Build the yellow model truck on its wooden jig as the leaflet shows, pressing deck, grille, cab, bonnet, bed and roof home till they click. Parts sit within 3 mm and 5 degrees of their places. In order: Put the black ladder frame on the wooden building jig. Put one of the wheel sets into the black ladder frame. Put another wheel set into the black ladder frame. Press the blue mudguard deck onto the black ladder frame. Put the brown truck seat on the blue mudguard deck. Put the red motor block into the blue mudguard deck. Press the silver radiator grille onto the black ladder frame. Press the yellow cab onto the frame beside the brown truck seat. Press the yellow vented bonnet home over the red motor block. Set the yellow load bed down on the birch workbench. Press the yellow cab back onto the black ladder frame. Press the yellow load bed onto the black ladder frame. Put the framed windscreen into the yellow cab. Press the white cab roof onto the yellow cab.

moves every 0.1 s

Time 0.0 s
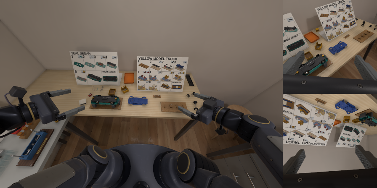C551 R555602322451544575420511441110e559542211 L425590317557544570573513432110e449534233

R500500500500500500460
R503499504500499496460
R507498510500497491460
R514503519500494483500
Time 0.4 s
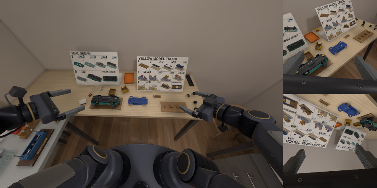C551 R557601325453549574423519439110e560541213 L425590317557544570573513432110e449534233

R521511528500491474500
R526516535500488469500
R527518536499486467500
R528518536497485467462
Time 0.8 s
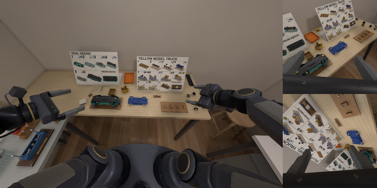C551 R568609339467569565453548426076e568536230 L425590317557544570573513432110e449534232

R528518535496484469500
R528518535495482470500
R528518535494481470500
R528517535494480471500
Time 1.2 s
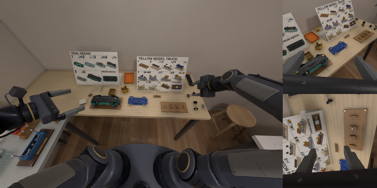C551 R580617355486584552499552415060e576535251 L425590317557544570573513433110e449534232

R528518536493478473500
R530521538493476475500
R530524540495475477500
R529526540497473481500
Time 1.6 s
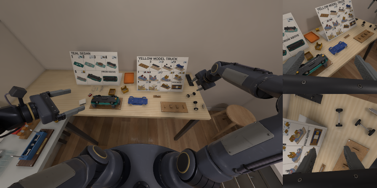C551 R593626372500591542547537420060e584541273 L425590317557544570573513432110e449534232

R529529541498472484500
R528530540499472486500
R527530540500472487500
R528529541501472488500
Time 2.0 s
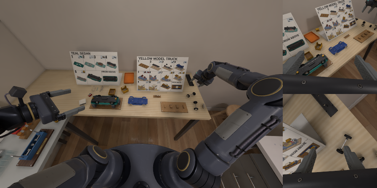C551 R605640390501592540582522447060e592554293 L425590317557544569573513432110e449534232

R528529540501472488500
R527529540500472488500
R526527539500473488500
R523524533501476489500
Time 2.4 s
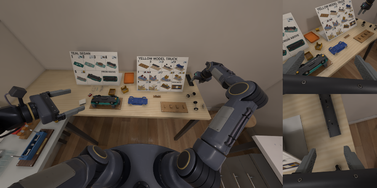C551 R616652408500592540599506485060e598575309 L425590316557544569573513432110e449534232

R516517524501483492500
R509508513501490495500
R503502505
hold
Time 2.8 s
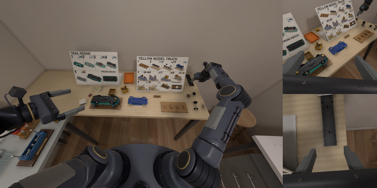C551 R620656413501591541600500498060e598587315 L425590316557544570573513432110e449534232

hold
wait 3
R499498498
hold
hold
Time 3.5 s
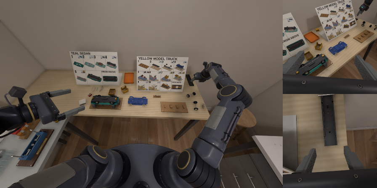C551 R620656413501591541600500498060e598586315 L425590316557544569573513432110e449534232

hold
B505500500
B518500500
B534500500
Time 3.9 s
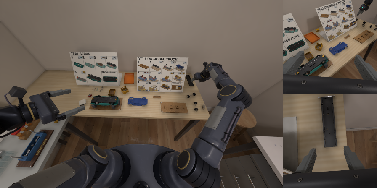C551 R620655414501591541600500498060e598586317 L425590317557544570573514433110e449534234

B545500499
B548500499
B542500500
B528500500
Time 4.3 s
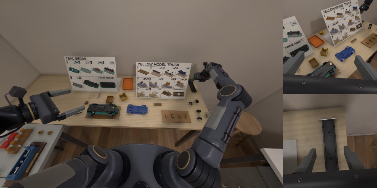C551 R620656412501591540600500498060e598586314 L425590316557545569573513432110e449534231

hold
hold
hold
hold
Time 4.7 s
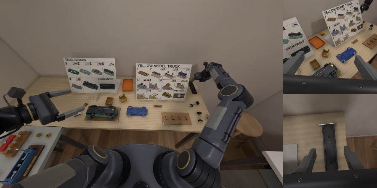C551 R620655413501591541600500498060e598585315 L425590316556544570573514433110e449534232

hold
hold
hold
hold
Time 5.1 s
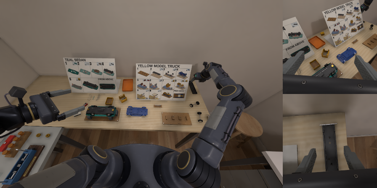C551 R620656413501591541600500498060e598586315 L425590316557544569573513432110e449534232

hold
R499500499
R499506498
R499512497
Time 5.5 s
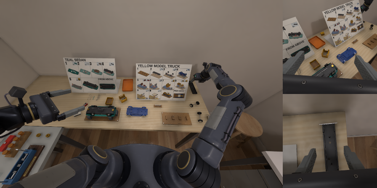C551 R619658413501591541600500498060e598586315 L425590316557544569573513432110e449534232

R499515498
R500515499
R500509499
hold
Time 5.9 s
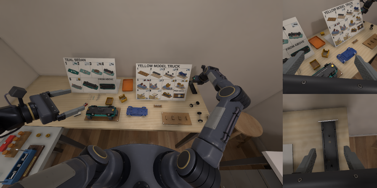C551 R619663412501591541600500498060e598588316 L425590316557544569573513432110e449534232

hold
hold
R500510499
R500521500
R500523500
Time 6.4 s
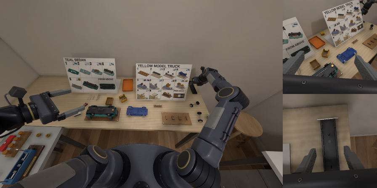C551 R619668412501591541600500498060e599591316 L425590316557544569573513432110e449534232

R499518499
R499509499
hold
hold
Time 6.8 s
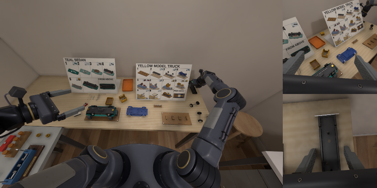C551 R619673412501591541600500498060e599594317 L425590316557544569573513432110e449534232

hold
R500498499500500500460
R500499499500500500460
R499499499500500500460
R499499499500500500460
R500498499500500500460
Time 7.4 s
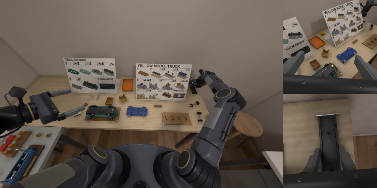C551 R619673412501591541600500498039e599594317 L425590316557544569573513432110e449534232

R500499499
hold
hold
hold
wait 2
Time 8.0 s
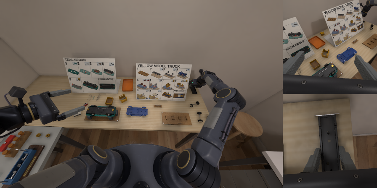C551 R620673412501591541600500498039e599594317 L425590316557544569573513432110e449534232

R499487499499501500500
R499473499499503500500
R500457499499505501500
R500446499498507501500
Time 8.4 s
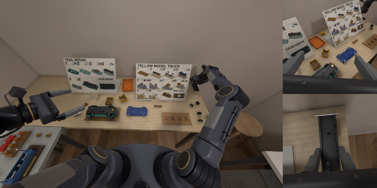C551 R620660412502592539600501492039e597588316 L425590316557544569573513432110e449534232

R500441499498508501500
R499440497498509501500
R495442492498511502500
R489447485498515503500
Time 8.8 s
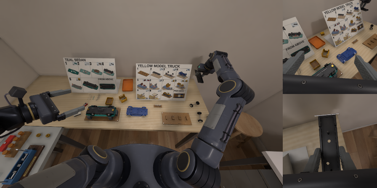C551 R618634410506593536597503477039e592578315 L425590316557544569573513432110e449534232

R480464474499518504500
R474482466499520504500
R469494459500523504500e492457464
R466502455500524505500
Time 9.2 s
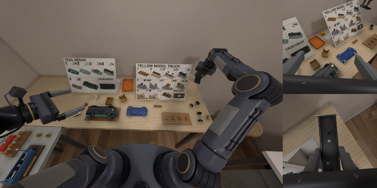C551 R607627395511594533584508447039e588559302 L425590316557544569573513432110e449534232

R464507452500525505500
R463509451499526505500
R464513452498526503500
R465517452497526501500
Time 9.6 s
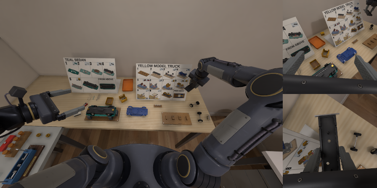C551 R591633375518595526558511419039e581546289 L425590317557544569573513432110e449534232

R466520453496526498500
R467522453495526496500
R468523454495525495500
R469523455496525494500
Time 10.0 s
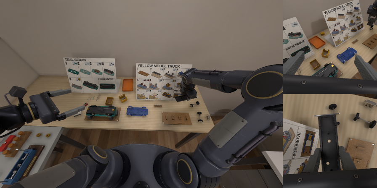C551 R577642355531594511524503403039e572541286 L425590317557544569573513432110e449534232

R471527457497523494500
R473532460498521493500
R481532471499516495500e483507523
R490528486499508498500e490510522
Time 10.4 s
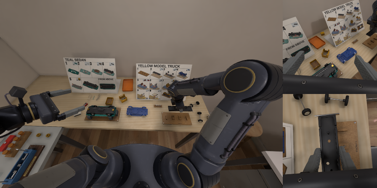C551 R568656341540591499497500400039e564542293 L425590317557544569573513432110e450534232

R497519495500503500500
R500509498
hold
hold
hold
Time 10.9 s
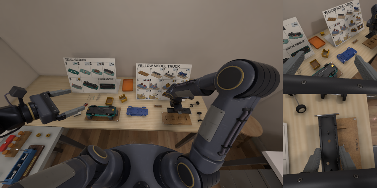C551 R567660340540591499496500400039e562544297 L425590317557544569573513432110e449534232

hold
R500499500
hold
R500500500
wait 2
R500500498
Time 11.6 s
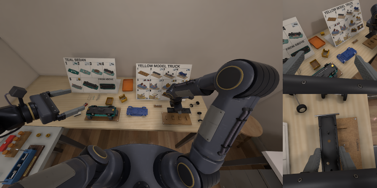C551 R567660340540591499496500400039e562544297 L425590317557544569573513432110e449534232

R497503489
R493506480
R492508478
R494509481499500500500
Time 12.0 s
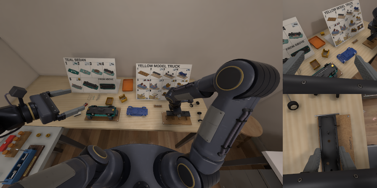C551 R565662334540591499496500400039e561543297 L425590317557544569573513432110e449534232

R496510489
R499510495
R500510498
R501509499
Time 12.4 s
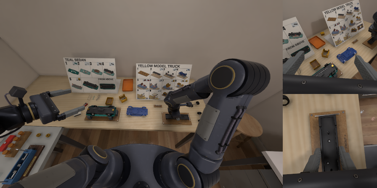C551 R564667331540591498496499400039e559545300 L425590317557544569573513432110e449534232

R501506500
hold
R500502500
hold
R500502500500500500500
hold
R500502500500500500515
R501501500500500500513
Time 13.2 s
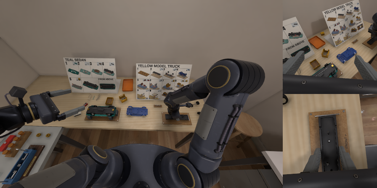C551 R564668331541591498496499400039e558545301 L425590317557544569573513432110e449534232

R501499499
hold
hold
hold
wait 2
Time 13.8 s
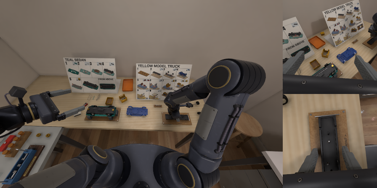C551 R564668331541591498496499400052e558545300 L425590317557544569573513432110e449534232

R502489501501501501500
R505478503503503502540
R516475511510510506540
R528478519517518511540
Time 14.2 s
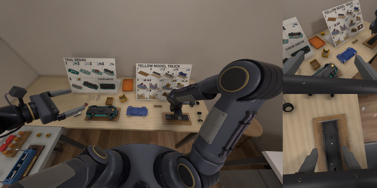C551 R567661334537593501489506401052e563541293 L425590317557544569573513432110e449534232

R535484524519523515540
R536489526519525517534
R536494526517525518500
R537497526514525519500
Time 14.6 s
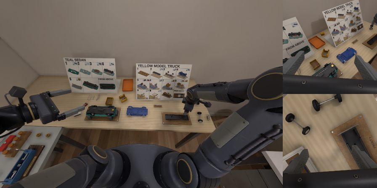C551 R582656345516597518451524416094e575540283 L425590317557544569572513432110e449534232

R538501526512526519500
R539504526509527520500
R538507525506526521500
R534510524505524520500e535525509
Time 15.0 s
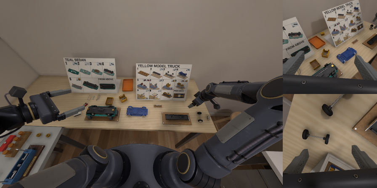C551 R599657356497596528417513445094e587547285 L425590317557544569572513432110e449534232

R526512518503518516500e529523508
R515512509502510510500
R506507504501505504500
hold
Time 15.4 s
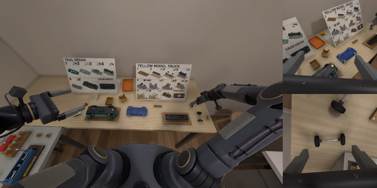C551 R607662362487594532407500462094e596554288 L425590317557544569573513432110e449534232

hold
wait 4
R499499499
hold
hold
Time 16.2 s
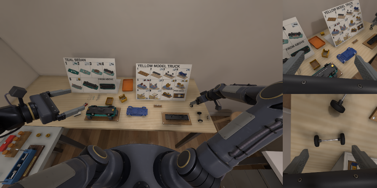C551 R607662362487594533407500463094e596554288 L425590317557544569573513432110e449534232

R499511499
R499522499500501501500
R499525499
R500519499
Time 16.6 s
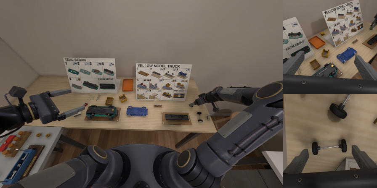C551 R606670362486594532407499463094e598558291 L425590317557544569573513432110e449534232

R499510499
hold
hold
hold
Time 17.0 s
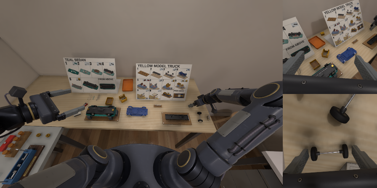C551 R606672362486594533407499463094e599559292 L425590317557544569573513432110e449534232

R500499499500500499460
R500499499500500499460
R499499499500500500460
hold
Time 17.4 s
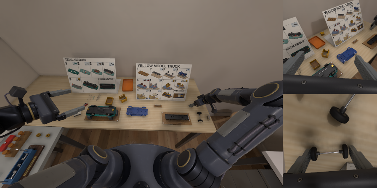C551 R606672361487594532407500463075e598559292 L425590317557544569573513432110e449534232

R500499499500500500460
R500499499501500500490
R500499499501500500490
R499499499500500500490
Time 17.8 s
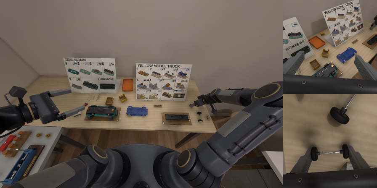C551 R606672361487593533407500463073e599559292 L425590317557544569573513432110e449534232

hold
hold
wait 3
R497489498500498499500
R491478495500495497500
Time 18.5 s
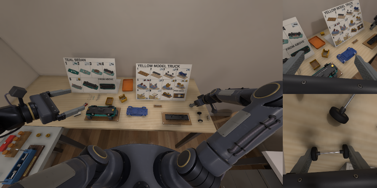C551 R606671361487594533407500462073e598558292 L425590317557544569573513432110e449534232

R475473487500487493500
R460476479499479489500
R452479474499473487500
R449484473498471488500
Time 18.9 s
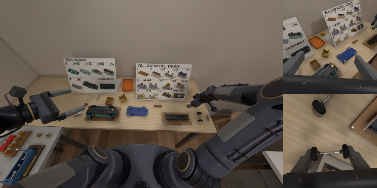C551 R591661354492595529422513438073e588547285 L425590317557544569573513432110e449534232

R446489472496470492500
R446493472494470498500
R447498472493469505500e504499494
R448503473493470510500e511505501
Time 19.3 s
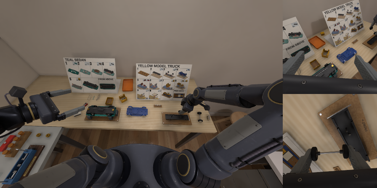C551 R568658342486597518459510409073e583542280 L425590317557544569573513432110e449534232

R449509474494471512500e512510509
R452513476496473513500
R469517484497483510500
R485520492498492506500
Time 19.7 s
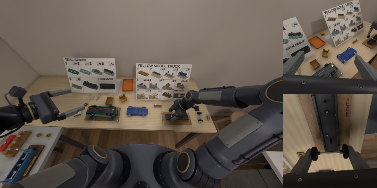C551 R549663332467594502494500400073e588547285 L425590317557544569573513432110e449534232

R495513497500497502500
hold
hold
hold
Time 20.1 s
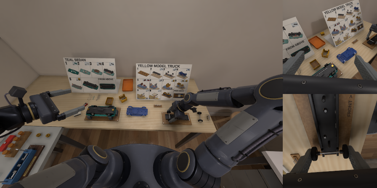C551 R548666332465594501497500400073e589549288 L425590317557544569573513432110e449534232

hold
hold
R500500500
R501500500
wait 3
R500503499
